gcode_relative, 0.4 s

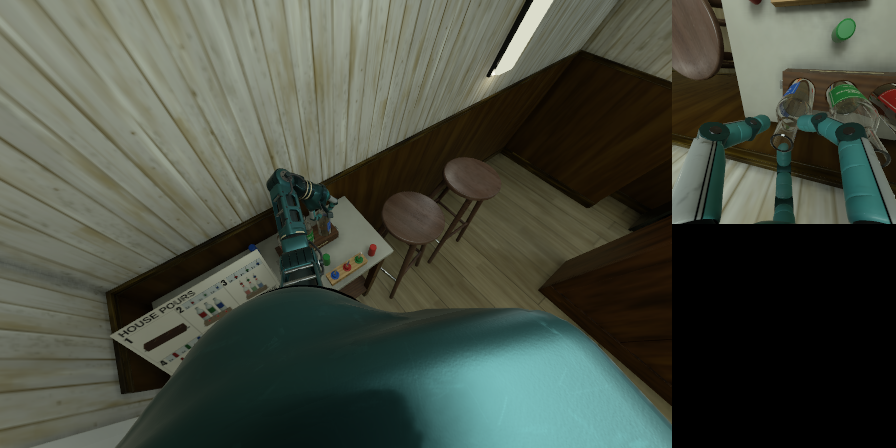R 564 -186 1014, 13 -24 -96, 34 92 -19, 38, tips 0 -27 152, 23 13 152, -23 14 152. Base. Camera 92 -28 1715, 47 -22 -85, -41 -91 0

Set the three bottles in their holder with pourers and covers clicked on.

G91 G1 X0.9 Y-0.5 Z-0.2 A0.0 B0.0 C0.0 S40.9
M100 (thumb) 0.0 -1.7 0.1
M100 (middle) -1.0 1.5 0.0
